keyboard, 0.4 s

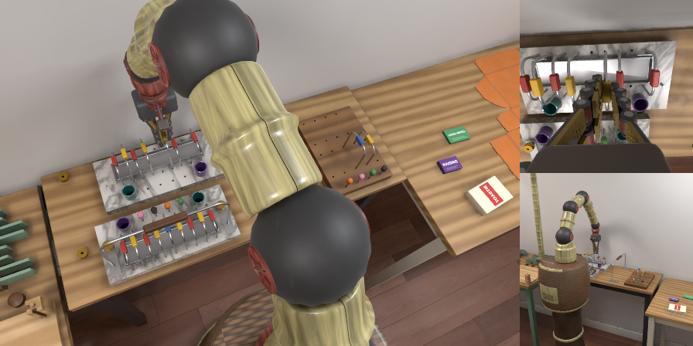R -167 885 549, 0 100 0, 92 0 40, 11. Base. Camera 1005, 9 89 45, 99 -10 0

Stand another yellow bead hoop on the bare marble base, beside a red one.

> a1 f2 x11
